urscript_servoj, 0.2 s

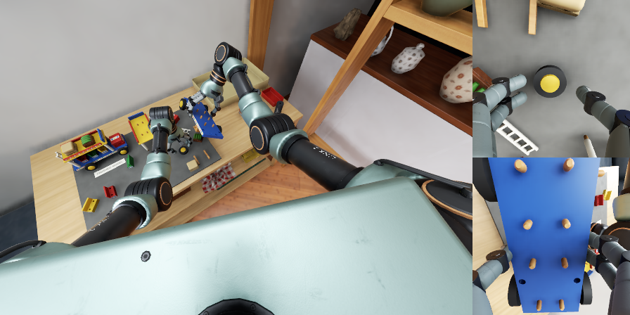R joints 55 -14 46 31 -106 -84, 599 37 1011, -24 58 -78, -16 77 62, 81, tips 0 -53 144, 12 46 147, -12 45 147. L joints 33 -7 59 -5 -92 -59, 587 178 812, 0 0 -100, -46 89 0, 60, tips 0 39 145, 12 -38 147, -12 -38 147. Torso joints 770. Base. Camera 118 -13 1511, 45 -10 -89, -21 -98 0
servoj([0.9514, -0.2506, 0.8043, 0.5398, -1.8536, -1.4646]) # right
rq_move(91) # right
set_thumb([0.000, -0.053, 0.144]) # right
set_index([0.012, 0.046, 0.147]) # right
set_middle([-0.012, 0.045, 0.147]) # right
servoj([0.5752, -0.1159, 1.0233, -0.0956, -1.5992, -1.0350]) # left
rq_move(134) # left
set_thumb([0.000, 0.039, 0.145]) # left
set_index([0.012, -0.038, 0.147]) # left
set_middle([-0.012, -0.038, 0.147]) # left
set_torso([0.770])
set_base([0.000, 0.000, 0.0000])

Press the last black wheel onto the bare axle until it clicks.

servoj([0.9511, -0.2505, 0.8069, 0.5402, -1.8557, -1.4635]) # right
rq_move(122) # right
set_thumb([0.000, -0.005, 0.134]) # right
set_index([0.012, 0.013, 0.140]) # right
set_middle([-0.012, 0.012, 0.141]) # right
servoj([0.5811, -0.1118, 0.9640, -0.0913, -1.5446, -1.0317]) # left
rq_move(133) # left
set_index([0.012, -0.037, 0.147]) # left
set_base([0.000, 0.000, -0.0004])
